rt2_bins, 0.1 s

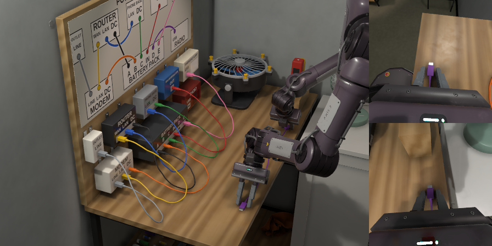R 288 -394 16, -8 -57 -82, -99 14 0, 27. L 364 130 16, 8 57 -82, 99 -14 0, 27. Base. Camera 165 1448 1085, 25 -83 -50, -96 -28 -1

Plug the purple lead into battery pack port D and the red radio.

0 128 128 128 128 128 128 255 128 128 128 128 128 128 255 128 128 128
